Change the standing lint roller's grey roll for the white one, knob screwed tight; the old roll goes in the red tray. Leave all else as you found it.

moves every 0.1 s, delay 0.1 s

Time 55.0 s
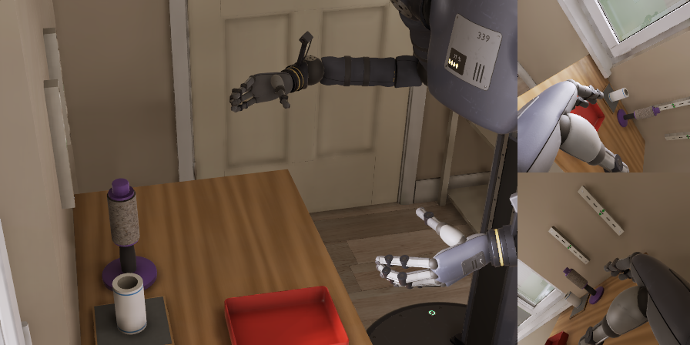C531 R500713675490508401401491509096t515488623i521606624m504606625r487607622l472604602e608711716 L558697524427507568562465570096t515512623i521394624m504394625r487393622l472396602e662723557

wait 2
Ri501500500r500489501l500498501
Ri502500500m501500500r500458494l502476507
Ri502500500m502500500r502437467l506446496
Rm502500500r503449447l507439468
Rr502477457l505461455
Rl501489465
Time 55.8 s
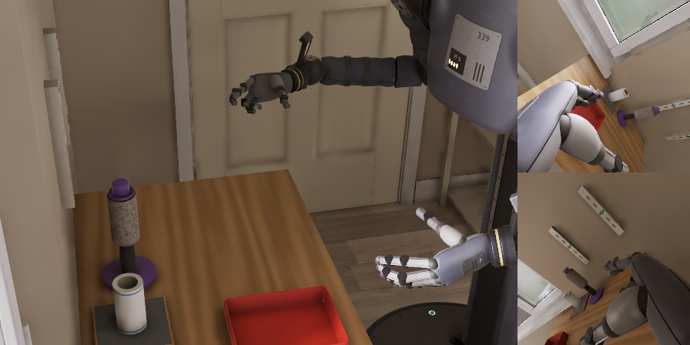C531 R500713675490508401401491509096t515488623i523605624m506606625r489543591l477550598e608711716 L558697524427507568562465570096t515512623i521394624m504394625r487393622l472396602e662723557

Rr500500496l500500486
Rr500500498l501500497
Rr500500498l501500498 B505500497
Rr500500498 B518500489
Rr500500498l500500498 B533499480
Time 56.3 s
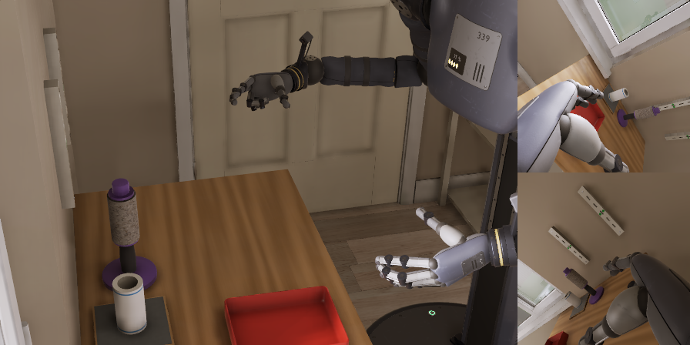C531 R500713675490508401401491510096t515488623i523606624m506606625r490539570l479538563e608711716 L558697524427507568562465570096t515512623i521394624m504394625r487393622l472396602e662723556

Rr500500498 B542499474
R496502499l500500499 B539499477
Rl500501499 B527500484
R504498502r500501499
hold
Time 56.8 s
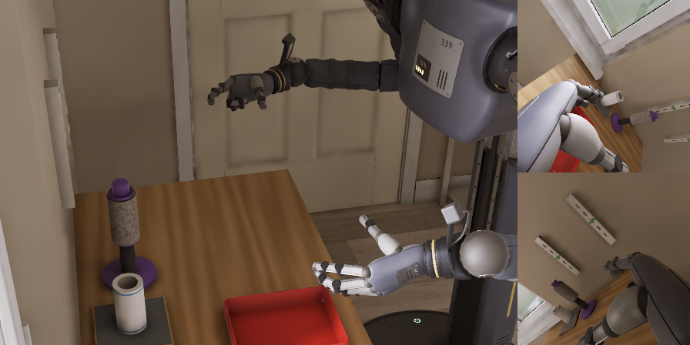C531 R486713676482508402402492517096t515488623i523606624m506606625r490539567l479538560e598711709 L532698520432507573567464565096t515512623i521394624m504394625r487393622l472396602e640723545

hold
hold
hold
hold
hold
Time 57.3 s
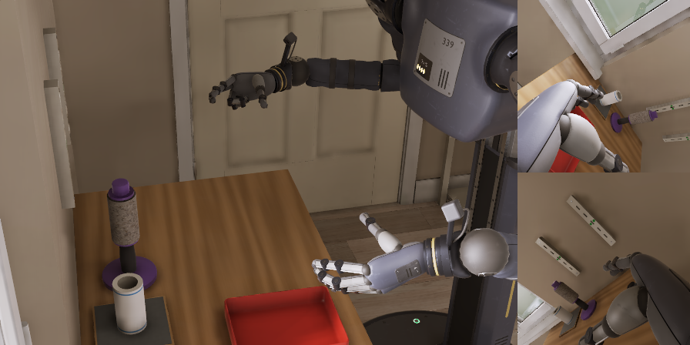C531 R487713676482508402402491517096t515488623i523606624m506606625r490540566l479539560e598711709 L533698520432507573567465565096t515512623i521394624m504394625r487393622l472396602e640723545

R497494489502500500500t500502501i500497501m500498500 L492500506498499500500t500499500i500501500m500502500r500502500l500501501
R490490475505500499500t500510501i500487501m500490500 L480503512496499499500t500490501i500510501m500510500r500510500l500507504
R485486463507499499500t500511501i500486501m500488500 L468505517494499498500t500489501i500513501m500512500r500512500l500508504
R483483457508499499500t500514501i501489500m500488500 L462505521492498497500t500485501i500514501m500512500r500512500l501508504
R483482455509500499500t500512500i501490500m500488500 L461505522492497497500t500487500i500512500m500512500r500512500l501509504
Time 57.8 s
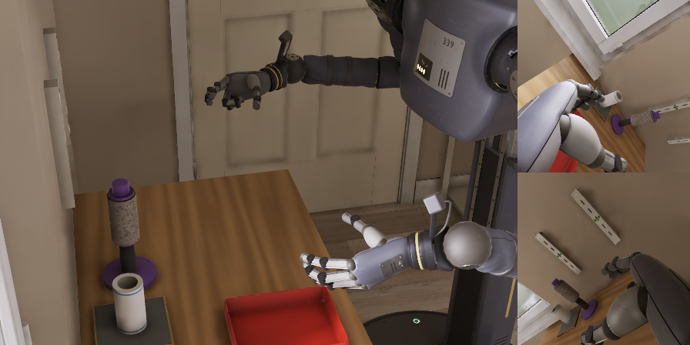C531 R484709667483514402402491516084t515496624i523594626m506598625r490540566l479539560e595710712 L526699525432512572566468568086t515504624i521404625m504402625r487402622l472401605e635724546

R484483457509500499500t500512500i500489500m500488500 L463504522492498498500t500489500i500510500m500512500r500512500l500508503
R486483460507500499500t500511500i500490500m500488500e457483528 L466504520493498498500t500492500i500504500m500503500r500507500l500508502e475502502
R487484463506499500500t500508500i500498500m500497500r500500499l500500499e465508498 L469504518493498498500t500499500i500501500m500501500r500501500l500503501e480500497
R487485464507500500500t500501500i500497500m500498500 L471505517494498498500t500493500i500504500m500502500r500501500l500503500e481499493
R485484461508500499500t500502500i500497500m500497500 L467505519493498498500t501479497i500512499m500508499e477498492
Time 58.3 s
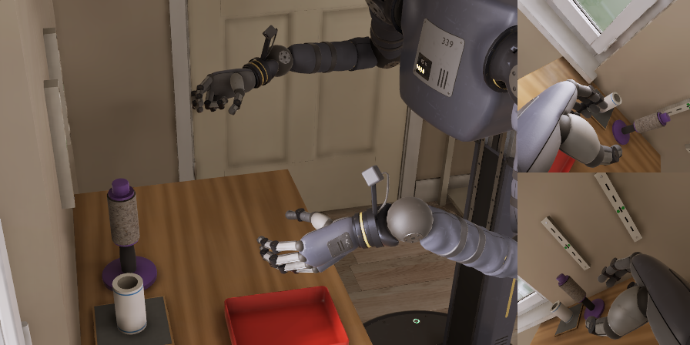C531 R476701645485528405401490513052t515513625i524580626m506581625r490540566l479539560e576704725 L506702536430525567562475574059t515489624i521416626m504414625r488416622l472413610e621726547

R483482456509500498500t501518497i499488498m500489498r500500498l501500498 L462505522492498497500t500497500i500502500m500501500r500502500e472496492
R481482454510500498500t500502500i500499500m500498500r500500501l501500501 L459505524492497497500t500506500i500497500m500501500e468494493
R481482453511500499500r500500501 L459506524492497497500t499512501m500498500e467492490
R481483452513500499500l500500501 L460508523491498497500i500497500e467490486
R482483451515500498500i500502500m500501500 L462511522491498498500e467488486
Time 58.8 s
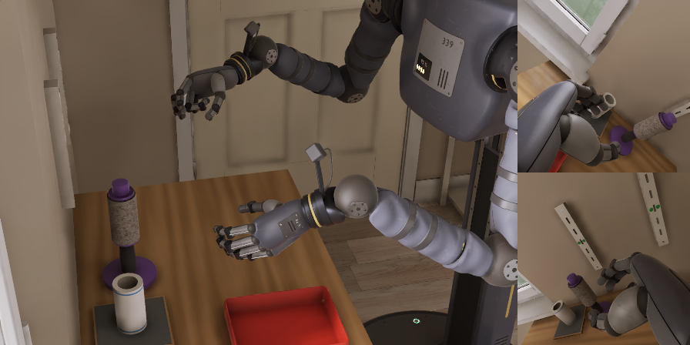C531 R467692621486544411401491511043t515519624i524576625m506577625r490540566l479539559e551717704 L486705548429537560558483580053t515486624i521419625m504418625r488417622l472415609e605723542

R481485450518499498500 L464517521492498498500e470487488
R481487450522498498500 L466523520493498498500e471486490
R483491453526498497500 L469529518493498498500e474486491
R485495457530498497500 L474534515494498498500e478490499
R488500464531498497500 L479538512495498498500e484497512
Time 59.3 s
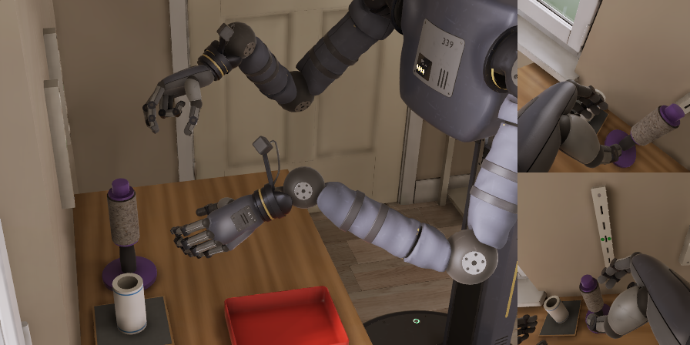C531 R457687596490573433400492506047t515516625i524578625m506578625r490540566l479539559e517708679 L467716559429548551555493584056t515488624i521418625m504417625r488417622l472415609e589716536

R491503471531499497500 L482540512495499498500e488503521
R492506474531499496500 L484541512496499499500e489504523
R492507475530498496500 L486540510496499499500
R493506479524498497500 L489533507497499499500
R495504485517499498500 L492524505498499499500
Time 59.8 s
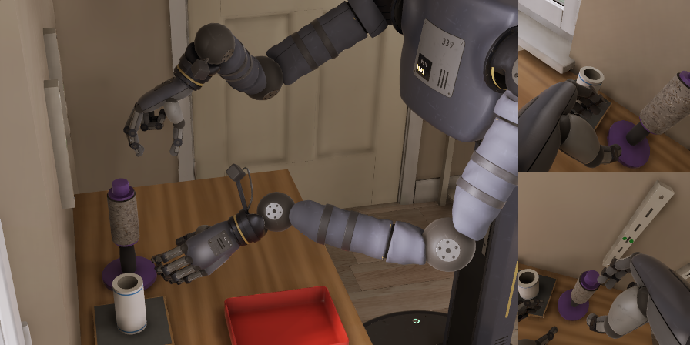C531 R451690581498599484400498500047t515516625i524578625m506578625r490540566l479539559e500687654 L456738565429554545553499585056t515488624i521418625m504417625r488417622l472415609e582716545

R498502493509499500500e496485488 L496512503
R500501498503500500500
R500500501500500500500
hold
hold
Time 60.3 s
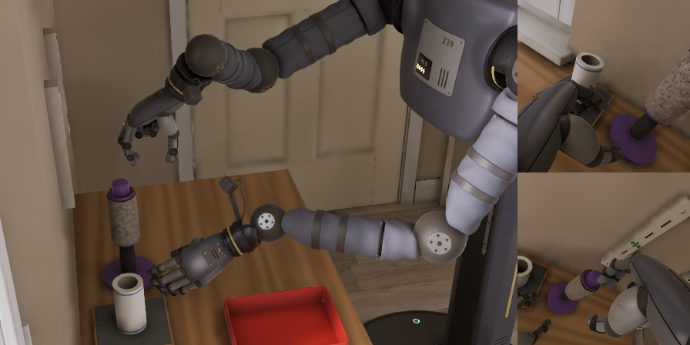C531 R450692578500600500400500499047t515516625i524578625m506578625r490540566l479539559e498680646 L454744566429556543552500585056t515488624i521418625m504417625r488417622l472415609e580716550

hold
R500502500500510500500t500504500i500499500m500499500e497493497 L493502504t500495500i500505500m500505500r500505500l500504500
R500504500500522500500t500509499i500496500m500496500r500500498l500500499e495485492 L486504509e484492504
R500506499500532500500t500504500i500498500m500499500r500500499l501500500e495477485 L479506513t500496500l500504500e475485504
R500508499500538500500t500498500m500499500r500500501l500500501e495469480 L476507513t501491499i500504499e471481506
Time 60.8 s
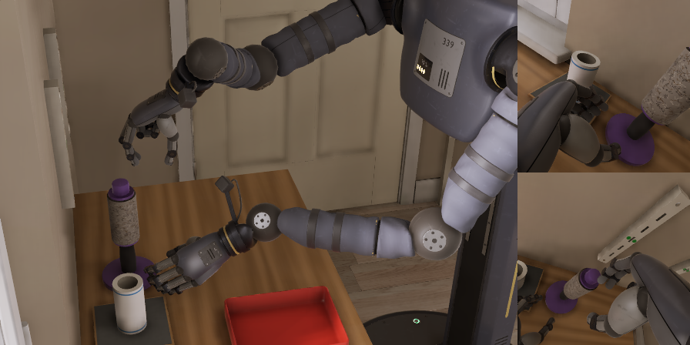C531 R450693578500600500402500520040t515521624i524576625m506576625r490540565l479539559e496674643 L450746569429556543552500585048t515484624i521422626m504422625r488421622l472419609e574713551

R500508498500541500500r500500501l500500501e493454479 L477506513t500501500i500501500m500500501e471480509
R499507500500543500500e496446476 L479504512t500501500m500501500e473480511
R499506502500543500500e504452469 L481502511e475480512
R499506502500541500500e514466463 L483501511t500501500i500499500e477480513
R499505501499534500500e517479465 L486501509e479480513
